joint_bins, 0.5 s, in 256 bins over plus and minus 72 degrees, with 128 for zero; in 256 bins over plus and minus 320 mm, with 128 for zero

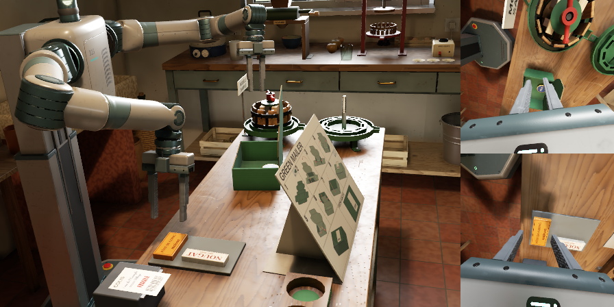R joints 102 68 -124 128 -106 83 -17, 427 -433 93, -5 -24 -97, 98 -19 0, 72. L joints 81 45 -70 100 95 -93 -15, 615 209 247, 0 -26 -96, 94 32 -9, 30. Torso joints 736. Base. Camera 784 -1560 747, -15 91 -39, 99 13 -7

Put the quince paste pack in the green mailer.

122 133 132 127 124 128 124 142 128 128 128 128 128 128 128 60 128 128 128 128
